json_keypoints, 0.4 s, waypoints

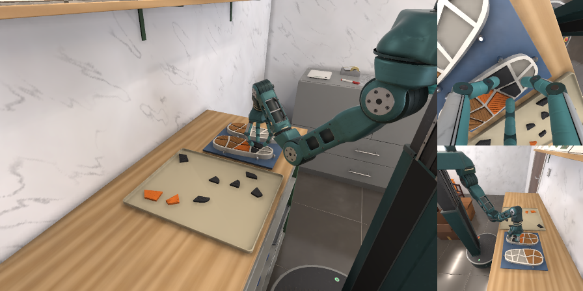R 346 -373 65, -3 18 -98, -2 98 18, 45, tips 0 -31 153, 27 15 152, -27 15 153. Base. Camera 416 602 622, 9 -85 -51, -99 -11 1
{"arm": {"points": [349.1, -394.1, 183.5, 346.6, -404.8, 59.7, 345.0, -340.6, 71.3], "thumb": [0.0, -31.1, 152.8], "index": [26.8, 15.5, 152.3], "middle": [-26.7, 15.4, 152.5]}, "base": [0.0, 0.0, 0.000]}

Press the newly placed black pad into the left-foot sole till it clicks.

{"arm": {"points": [347.2, -389.9, 164.2, 348.1, -399.4, 40.2, 346.3, -335.3, 52.5], "index": [26.7, 15.9, 152.2], "middle": [-26.3, 15.8, 152.6]}}
